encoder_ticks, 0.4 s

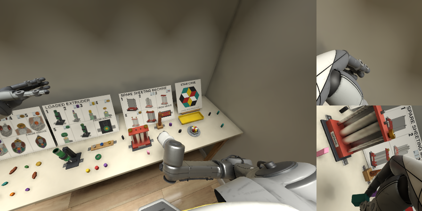R joints 12 34 -63 138 -20 -104 35, 419 -179 134, 16 -45 -88, 94 34 0, 1, tips 17 39 134, 18 64 135, 7 49 68, -11 46 60. L joints 10 66 -3 134 37 -32 132, 598 289 516, 44 -90 -1, -89 -44 12, 104, tips 9 10 133, 25 -112 135, 7 -113 135, -11 -113 131. Torso joints 845. Base. Camera 133 -24 730, 71 -23 -67, -30 -95 0
2190,2435,1335,3620,1824,862,2441,1,17,39,134,18,64,135,7,49,68,-11,46,60,2158,2802,2014,3575,2471,1683,3555,104,9,10,133,25,-112,135,7,-113,135,-11,-113,131,845,0,0,2048

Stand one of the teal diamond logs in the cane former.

2115,2573,1455,3643,1888,944,2482,0,17,49,131,19,53,132,7,49,68,-11,46,60,2158,2802,2014,3574,2471,1683,3556,104,9,10,133,25,-112,135,7,-113,135,-11,-113,131,845,0,0,2048
